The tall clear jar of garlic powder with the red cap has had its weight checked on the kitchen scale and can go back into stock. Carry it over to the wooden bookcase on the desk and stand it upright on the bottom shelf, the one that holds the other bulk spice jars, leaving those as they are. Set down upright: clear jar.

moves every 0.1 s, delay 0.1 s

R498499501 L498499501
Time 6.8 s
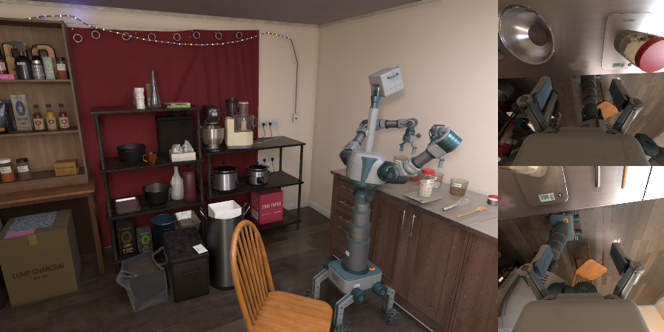C516 R784629702500600500533500406096e752577628 L789631789500600500533500406096e729591840

L498500499500500499500
L498501496500501497500
R499498500 L497504490501502493500
L496507483502503489500
L495509477503504486500
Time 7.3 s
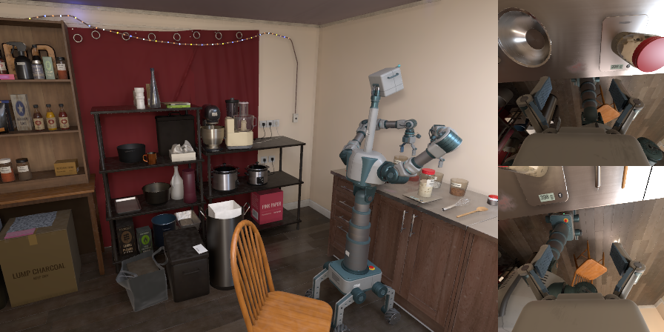C516 R784629702500600500533500406096e752577628 L789633786507600501531499405096e728591841

L494511474503504485500
L494512473503504484500
L494512473503504483500e499491492
L494512473503505483500e500490489
L494512473502505484500e503491487
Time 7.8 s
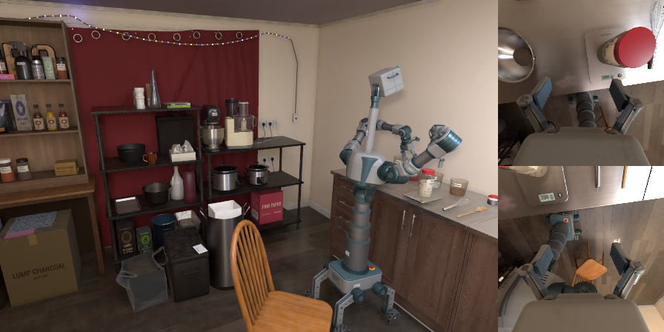C516 R784629702500600500533500406096e752577628 L787640771536593507523498403096e727587838

L494512473502505484500
L494511473503505483500
L494512473503505483500
L494511472503505484500
L494511474503504485500
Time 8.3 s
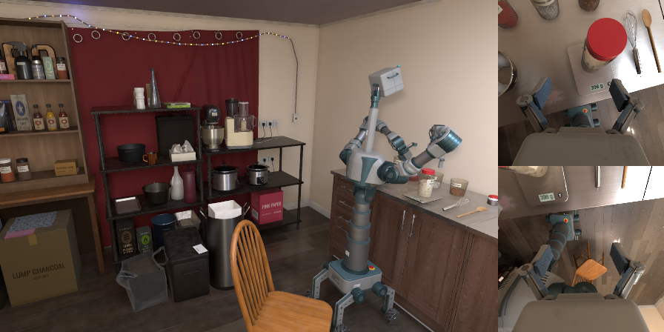C516 R784629702500600500533500406096e752577628 L784647756564577507514498401096e731581827

L495510477503504486500
L496507482502503489500
L496504489501502492500
L497501495
hold
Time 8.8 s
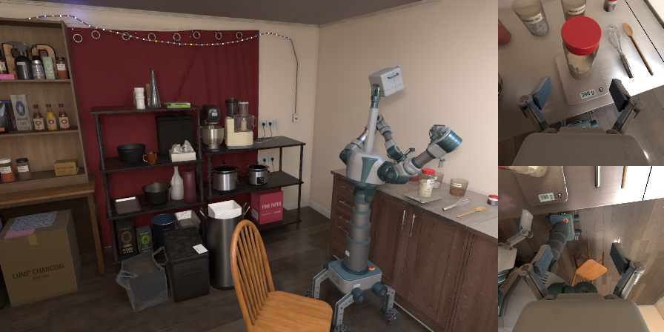C516 R784629702500600500533500406096e752577629 L783652746578562507509500400096e737579812

L498499501
L498499501
hold
L499498501500500499500
L500499501
L505502501
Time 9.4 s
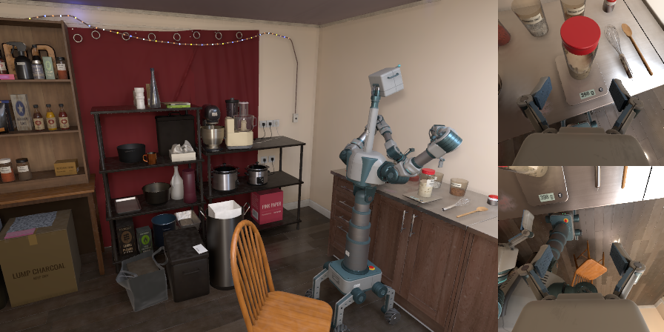C516 R784629702500600500533500406096e752576629 L783652746578562507508500400096e737579812

L512505502e505505500
L521510503e509509501
L528513504e513514502
L531514504e514516502
L530513504500501499500e513516502
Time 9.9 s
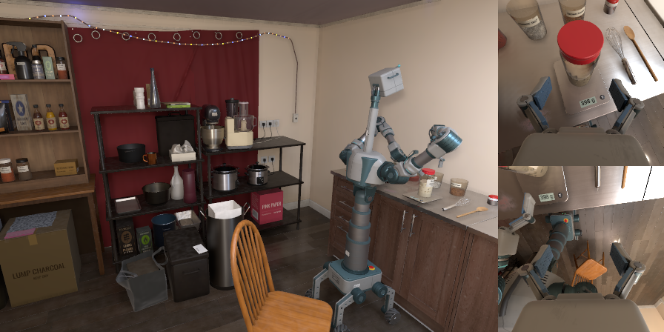C516 R784629702500600500533500406096e752577629 L792656747579562507509500400096e741583811

L525510503e511513501
L520508503
L518507502
L517506502
L515505502
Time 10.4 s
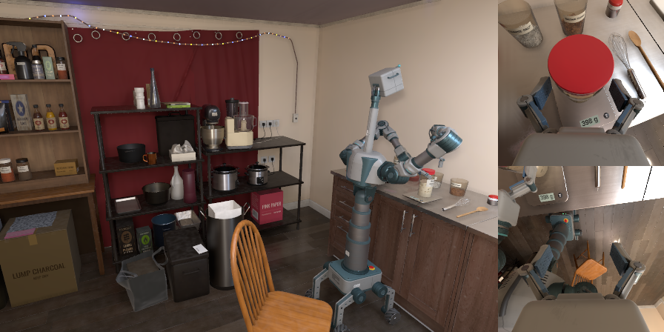C516 R784629702500600500533500406096e752576629 L806663748579561506508500400096e746589812

L511503502
L505501501
hold
hold
L498498501500500500460
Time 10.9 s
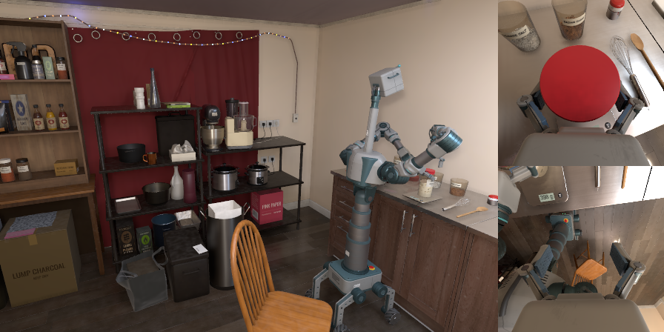C516 R784629702500600500533500406096e752577629 L812665749579561506508500400096e748592812

L499498501500500500460
L499498501500500500460
L498499501500500500460
L498499501500500500490
L499499501499500500490
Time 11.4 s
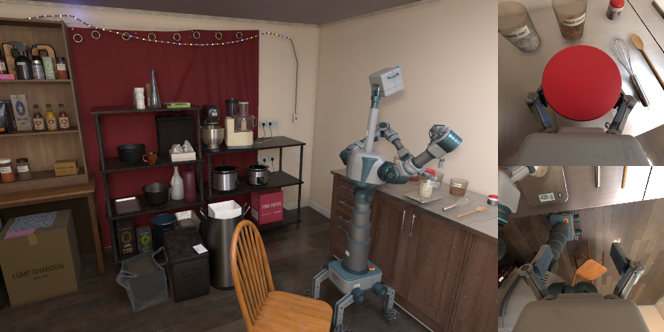C516 R784629702500600500533500406096e752576629 L812665749579561506508500400085e748592812

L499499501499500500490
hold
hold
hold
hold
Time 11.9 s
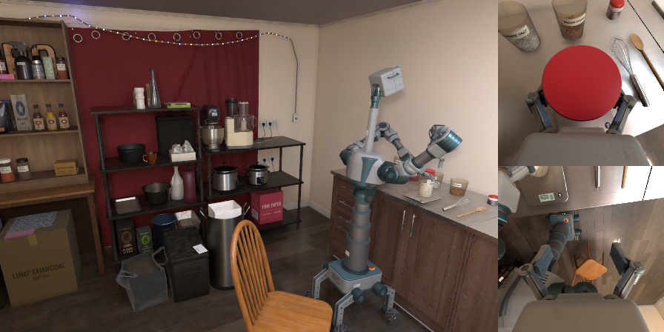C516 R784629702500600500533500406096e752576629 L812665749579561506508500400085e748592812

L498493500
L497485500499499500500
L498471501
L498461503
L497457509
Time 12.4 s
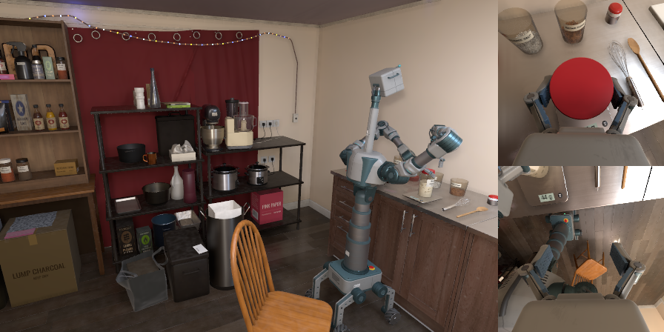C516 R784629702500600500533500406096e752577629 L812657749579561506508499400087e746589813

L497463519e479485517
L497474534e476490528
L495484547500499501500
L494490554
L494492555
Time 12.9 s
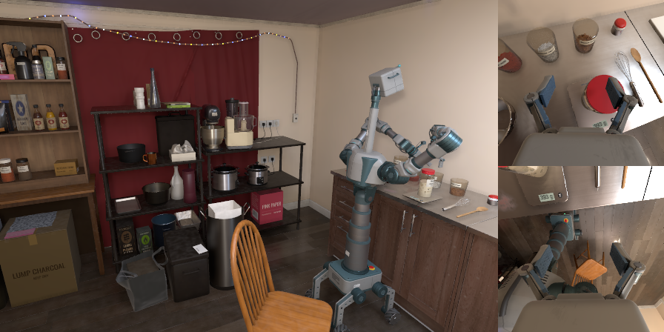C516 R784629702500600501533501406096e752576629 L810643765578562507509499400086e733583826

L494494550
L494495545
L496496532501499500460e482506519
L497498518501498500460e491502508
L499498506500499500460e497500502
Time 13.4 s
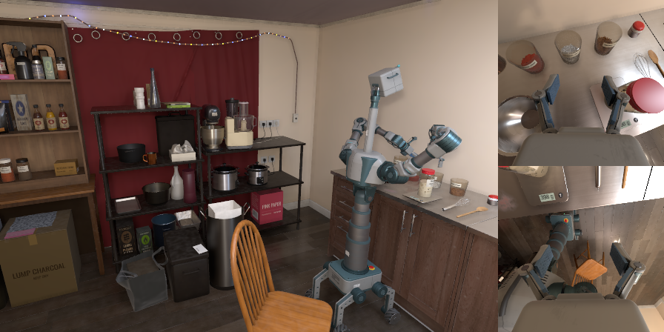C516 R784629702500600500533500406096e752577628 L807640788578562507509500400068e718588845

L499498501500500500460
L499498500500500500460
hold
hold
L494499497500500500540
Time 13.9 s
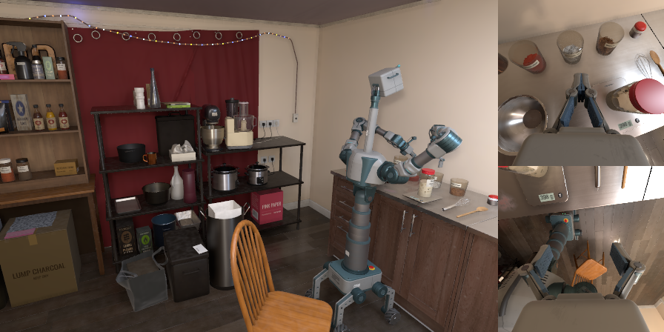C516 R784629702500600500533500406096e752577628 L807640789578562507510500400000e717587846

L489499492500500500540
L481500484500500500540
L474502477500500500540
L470503471500501500540
L468505466500501500540e509485478
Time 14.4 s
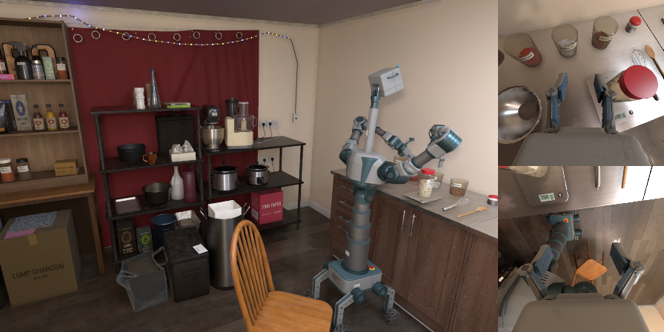C516 R784629702500600500533500406096e752577628 L799641781578562507510499400055e717585844

L470508463500500500532e514483470
L473510461e519486465
L478513458e524490460
L483515458500501500500e526493457
L490515462e525497458
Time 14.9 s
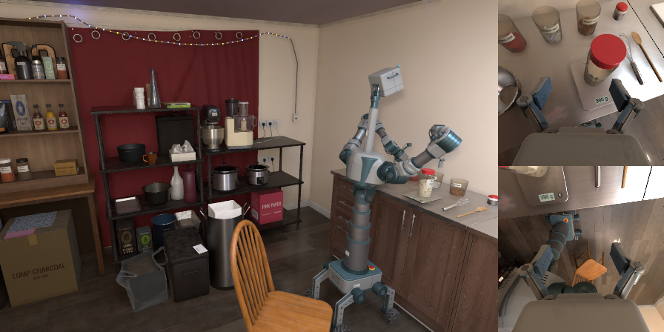C516 R784629702500600500533500406096e752577628 L785647759578562507509500400096e726577827

L495514467
L498511477
L499507487500501500500
L499502495
hold
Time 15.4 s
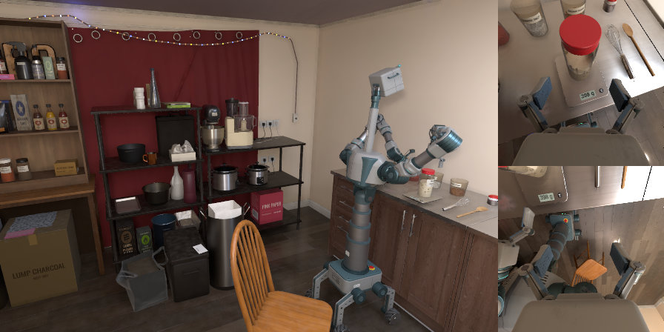C516 R784629702500600500533500406096e752576629 L784654745579561507508500400096e736577809

hold
hold
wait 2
L498498501
L498497501
hold
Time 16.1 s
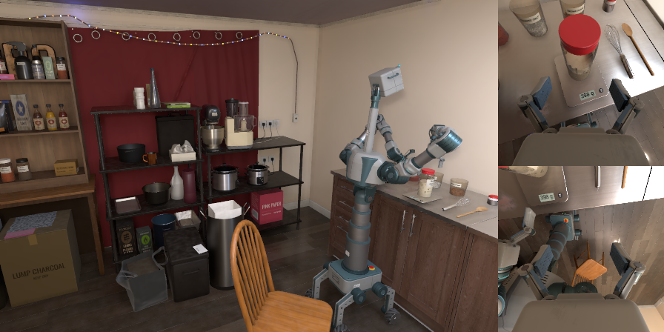C516 R784629702500600500533500406096e752576629 L784654746579561506508500400096e736577809

L498498501
hold
hold
L504501501
L511504502
L520507503
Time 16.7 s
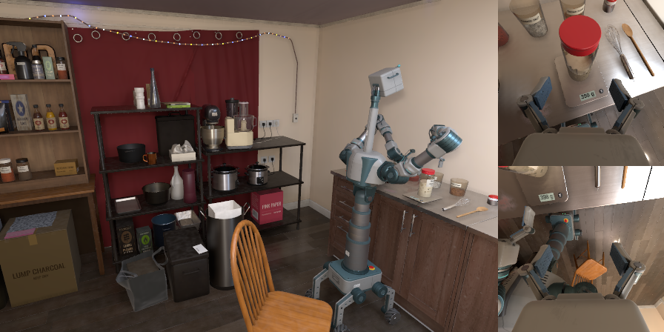C516 R784629702500600500533500406096e752576629 L785654746579561507508500400096e736577810

L527510504
L530511504500500500500
L528511504
L523509503
L519506502e507508498
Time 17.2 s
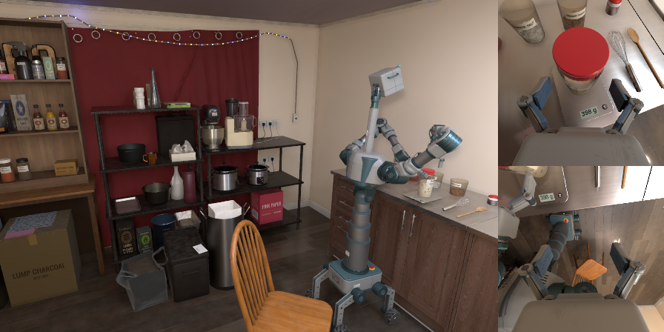C516 R784629702500600500533500406096e752576629 L800660748578562507509500400096e743584811

L517506502
L516505502
L514505502
L511504502
hold
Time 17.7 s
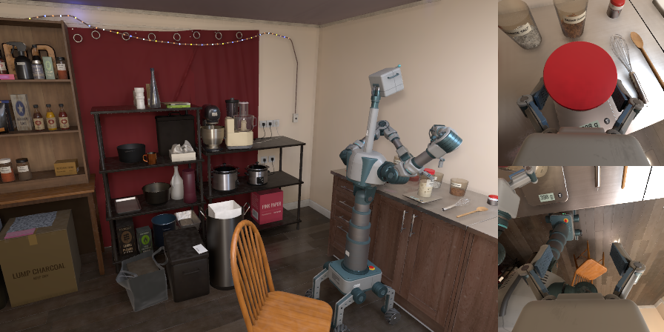C516 R784629702500600500533500406096e752577629 L810664748578562507508500400096e746589810

L500499501
hold
L498499501500500500460
L498499501500500500460
L499499501500500500460
L499498500500500500460
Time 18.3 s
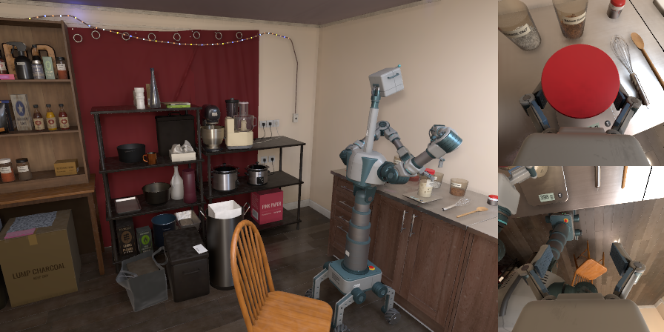C516 R784629702500600500533500406096e752577629 L811665749578562507508500400087e747589810

L498498500500500500490
L498498501500500500490
L498498501499500500490
hold
L498499500500500500500
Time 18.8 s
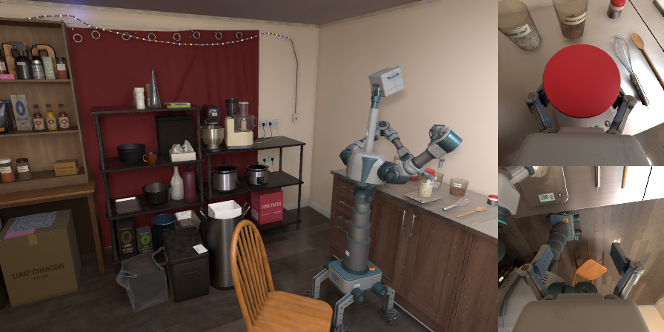C516 R784629702500600500533500406096e752577629 L811665749578562507508500400085e747589810

hold
hold
hold
hold
L499492500
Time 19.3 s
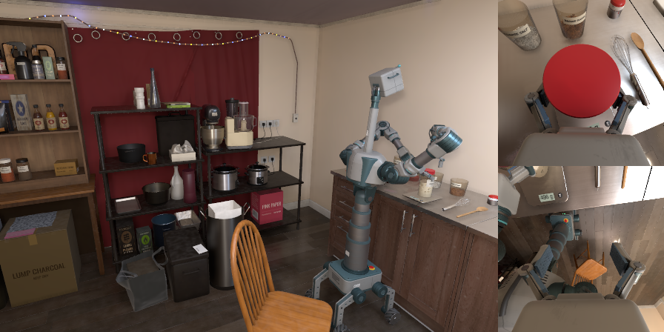C516 R784629702500600500533500406096e752577629 L811665749578562507508500400085e747589810

L499483500499500500500
L499470501499500499500
L498460502
L498457509
L497460519e478485518
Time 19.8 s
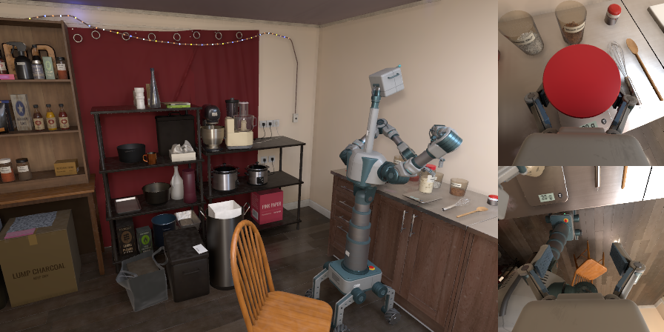C516 R784629702500600500533500406096e752577629 L811654749578562506508500400085e742585812

L496472535e476491529
L496482548500499499500e475499538
L495489554e475505542
L495492554e474508540
L495494550500499500500e475509536
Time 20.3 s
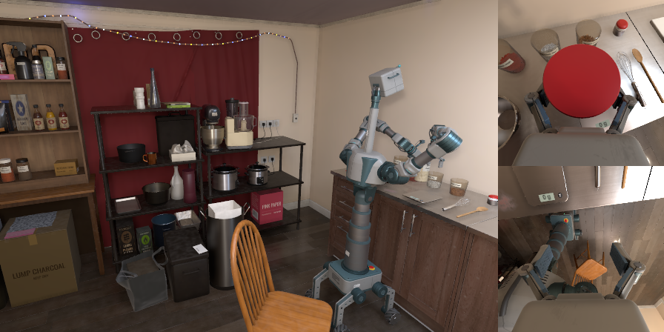C516 R784629702500600501533501406096e752577629 L809641768579561507509500400085e728581830

L495495545e476510531
L496494532
L497496519500499500500
L498497508
hold
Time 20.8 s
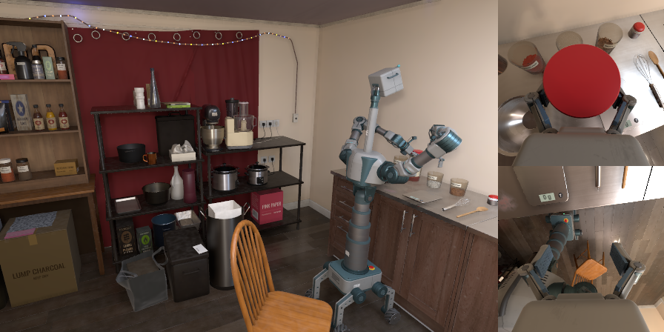C516 R784629702500600500533500406096e752577628 L808640789578562507509499400085e716586845

hold
hold
hold
hold
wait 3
B498501500
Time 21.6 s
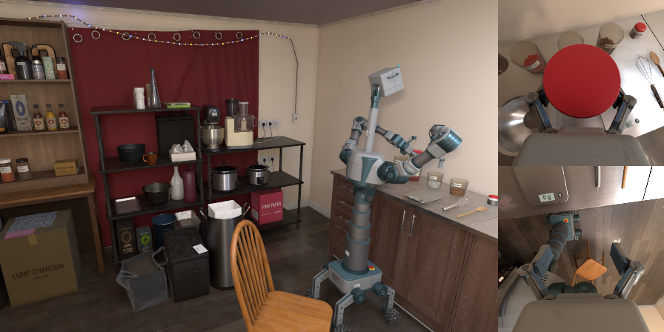C516 R784629702500600500533500406096e752577628 L808640789578562508510499400085e716586845

B493506500
L496497500 B487513500
B480519500
B472525500
B466531500
